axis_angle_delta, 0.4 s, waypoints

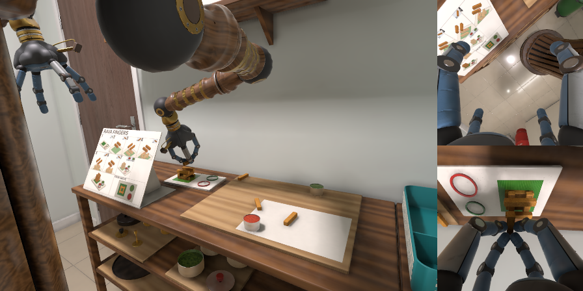R 773 47 108, 44 -11 -89, 78 54 32, 13, tips 0 -20 177, 20 2 178, 0 13 174, -13 0 174. L 367 281 403, 9 -16 -98, -25 -96 14, 195, tips 0 110 179, 110 0 179, 0 -110 179, -110 0 179. Camera -201 -402 411, 93 29 -23, 28 -96 -6

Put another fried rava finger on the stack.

right position: -0.1 0.1 -0.4; rotation: 0.83 -0.52 0.19 0.2; gripper: 0.1; thumb: 0.0 0.4 -0.2; index: -0.7 -0.5 -0.4; middle: 0.0 0.1 0.0; ring: -0.1 0.0 0.0
left position: 0.0 0.0 0.1; rotation: 0.47 -0.83 0.30 0.1
